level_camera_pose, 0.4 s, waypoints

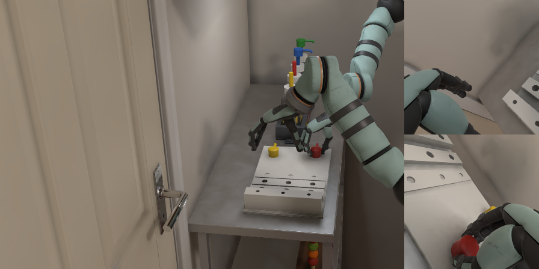R 252 804 1498, -4 100 0, -100 -4 -3, 20, tips 13 24 104, 20 56 105, 5 56 105. L 119 638 1224, 0 100 -1, 95 0 -31, 81, tips 13 10 103, 18 -89 104, 3 -89 105. Base. Camera 828, -3 44 90, 100 7 0
R563701624496600500400496497020t500500500i500500500m500500500 L530660556500600499595500469081t500500500i500500500m500500500 B500500500

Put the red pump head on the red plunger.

R565695626496600500400496504005t502523491i498487496m500488495
